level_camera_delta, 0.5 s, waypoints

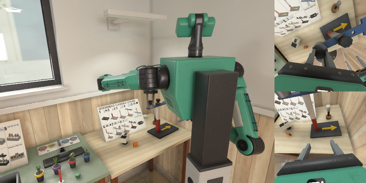R 342 570 1204, -54 64 55, 72 0 70, 69. L 97 437 1284, -1 100 1, 100 1 2, 34. Base. Camera 766, -1 26 96, 100 3 0

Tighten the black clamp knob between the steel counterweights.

R500500500500500500500 L500500500499623501466 B500500500
